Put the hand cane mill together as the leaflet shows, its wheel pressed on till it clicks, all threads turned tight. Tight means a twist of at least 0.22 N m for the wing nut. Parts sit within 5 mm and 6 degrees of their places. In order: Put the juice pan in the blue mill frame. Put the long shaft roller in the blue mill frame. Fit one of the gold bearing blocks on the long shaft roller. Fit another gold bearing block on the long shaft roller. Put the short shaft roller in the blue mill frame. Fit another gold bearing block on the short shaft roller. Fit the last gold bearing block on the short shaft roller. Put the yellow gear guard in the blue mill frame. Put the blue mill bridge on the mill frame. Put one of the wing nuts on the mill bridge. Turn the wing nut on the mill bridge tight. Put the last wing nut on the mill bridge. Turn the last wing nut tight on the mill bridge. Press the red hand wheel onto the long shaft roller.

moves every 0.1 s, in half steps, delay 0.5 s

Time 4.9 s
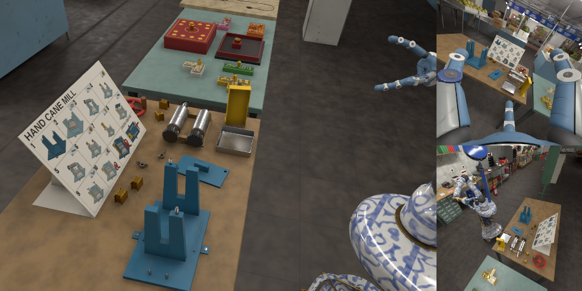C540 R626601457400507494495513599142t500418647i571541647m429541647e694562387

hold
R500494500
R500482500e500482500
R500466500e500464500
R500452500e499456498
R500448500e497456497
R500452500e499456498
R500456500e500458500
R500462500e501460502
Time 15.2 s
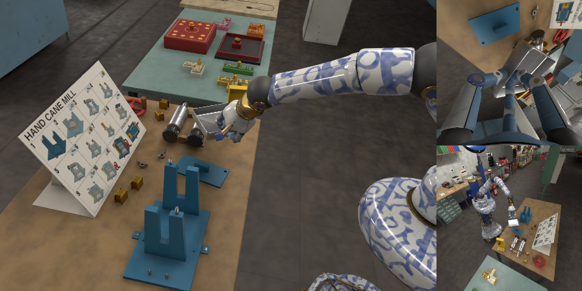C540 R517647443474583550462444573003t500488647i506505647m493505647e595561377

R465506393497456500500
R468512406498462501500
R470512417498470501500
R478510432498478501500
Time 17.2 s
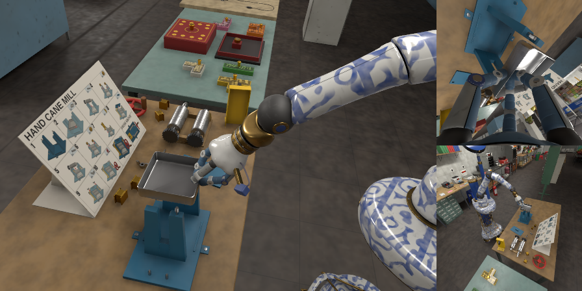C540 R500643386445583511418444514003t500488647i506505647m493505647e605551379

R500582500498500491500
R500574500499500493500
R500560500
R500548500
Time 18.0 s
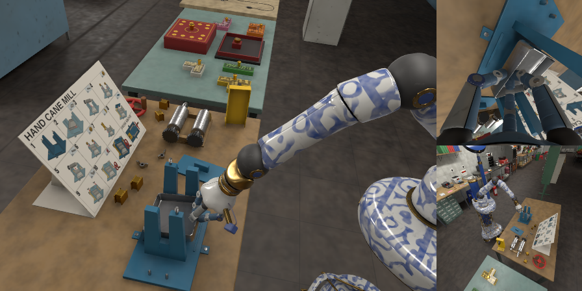C540 R500678386455589509412454515003t500488647i506505647m493505647e589567379

R496514501501500507500
R500514500502500511500
R504514499502500511500
R504512499502500511500
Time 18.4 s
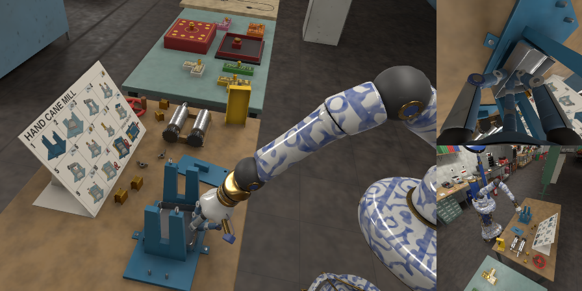C540 R500687386456589509412455515003t500488647i506505647m493505647e585573378

hold
hold
hold
Rt500506497i494495496m507495496
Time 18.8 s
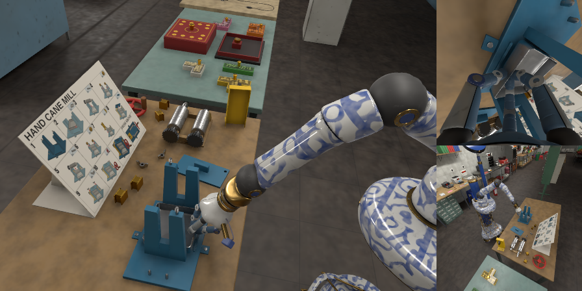C540 R499690386451586510415450515003t500488647i506505647m493505647e583575376

Rt500495500i505501500m495501500
R500496500t500473502i526514502m474514502
Rt500463501i539521500m460522500
R503498500t500464499i537521499m464521499
R504496499t500476498m477513498
R507486499
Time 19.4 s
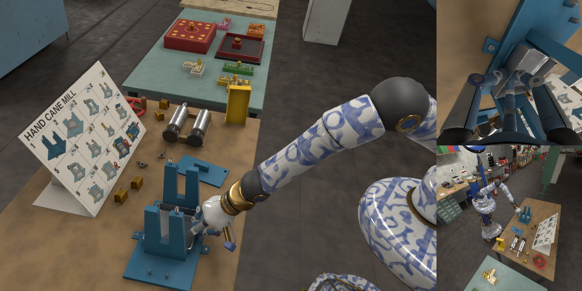C540 R499691386448585511417447514003t500488647i506505647m493505647e583576374

R514470498t500497499
R520454496
R524444495
R527440498
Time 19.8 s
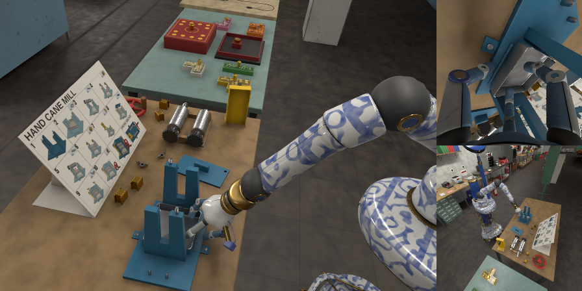C540 R499691386447584511417446514073t500455648i538522648m461523648e584576374

R532444507
R542460530500504500500
R553478558500508500500
R562492581500510500500
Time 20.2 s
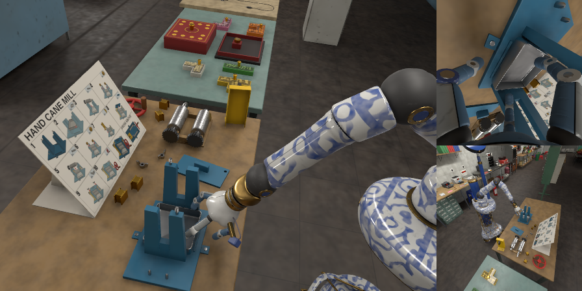C540 R502685386447584511417446514096t500444646i548528647m452528647e587570373

R568496594500512500500
R571498600500516503500
R571498600500516503500
R570498596501516502500
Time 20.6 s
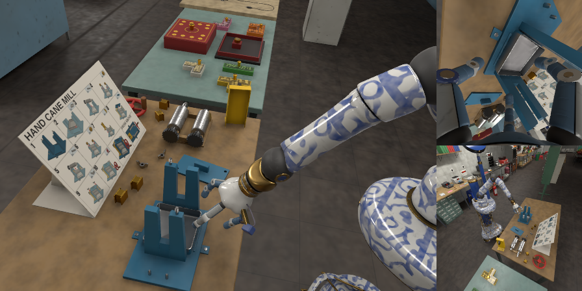C540 R510674388447584511417446515096t500444646i549528646m452528647e596560375

R566498591501514502500
R559498581500512503500
R552498569498510501500
R541500557500508500500
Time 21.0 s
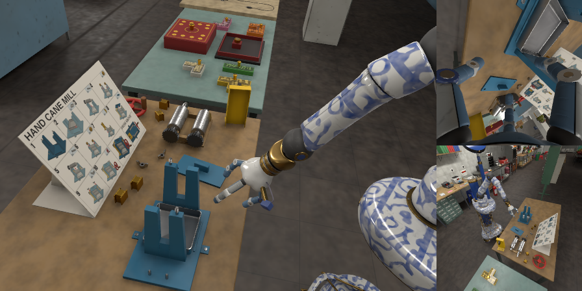C540 R524672407447583516420445523096t500444646i549528646m452528647e601554385

R531498545500506500500
R521500530
R513500518500502500500
R508500509
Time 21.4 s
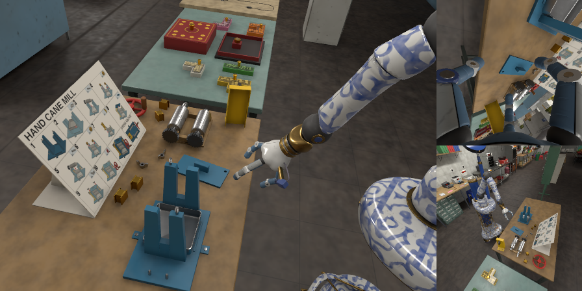C540 R538672427447582521424443531096t500444646i549528646m452528647e606550396

hold
hold
hold
hold
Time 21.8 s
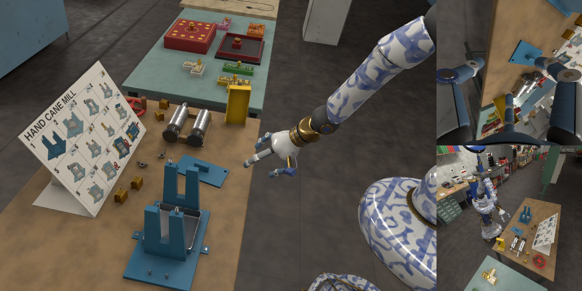C540 R545672437448582523425443535096t500444646i549528646m452528647e610549403

hold
B503499502
B507497506
B512495510
B517494513
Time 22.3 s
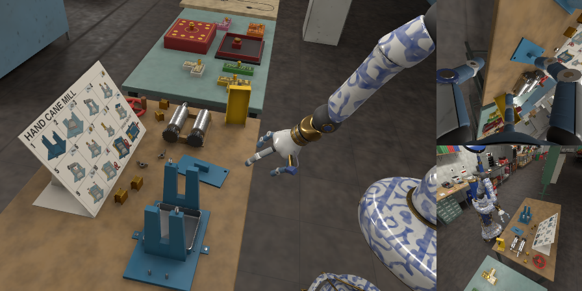C540 R546672438448582523426443535096t500444646i549528646m452528647e610549403

B522492517
B527490521
B531488524
B534487526
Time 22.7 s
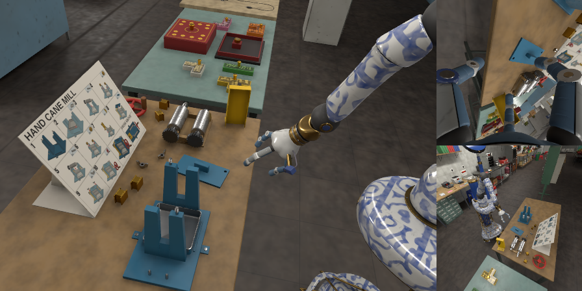C540 R544672438448582523425443534096t500444646i549528646m452528647e609549404

B538487529
B541486532
B543485534
B544484535
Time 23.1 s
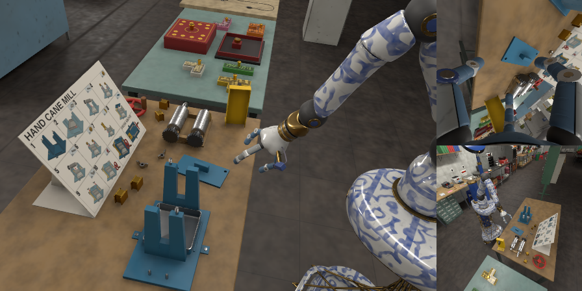C540 R536672441446582520424443530096t500444646i549528646m452528647e603549410

B546484536
B547483536
B547483536
B547483536
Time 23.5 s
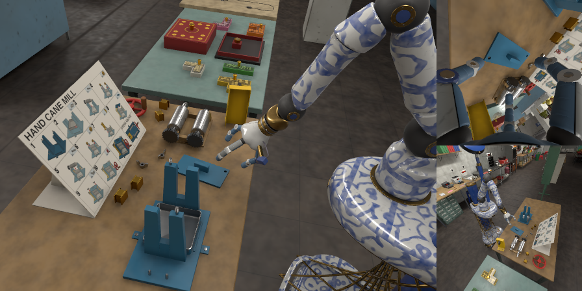C540 R521672444445582515421443523096t500444646i549528646m452528647e592549419

B546484536
B544485534
B541485532
B539486530
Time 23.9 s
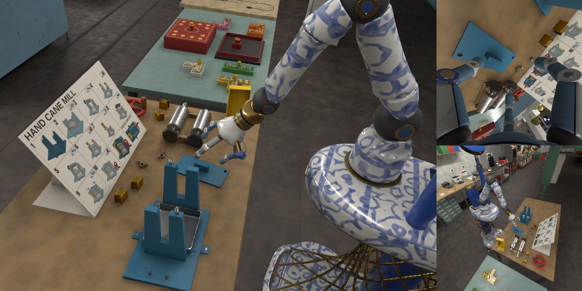C540 R504672446444582509419443514096t500444646i549528646m452528647e577549428

B536487528
B532488525
B528490522
B524491519
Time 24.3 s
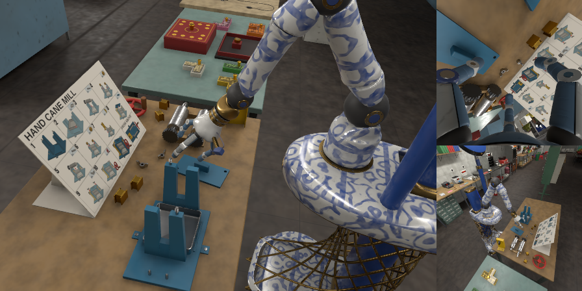C540 R487672446443582503418443506096t500444646i549528646m452528647e561549436

B519493516
B514494511
B510496507
hold
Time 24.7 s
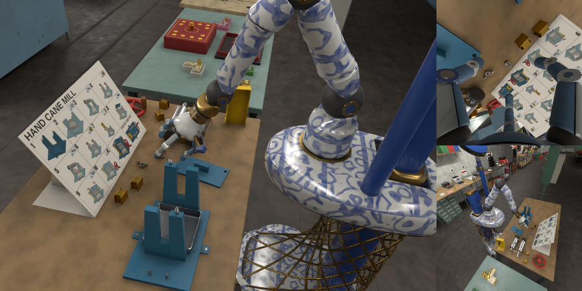C540 R474672445443582498418443499096t500444646i549528646m452528647e548549441

hold
hold
hold
hold
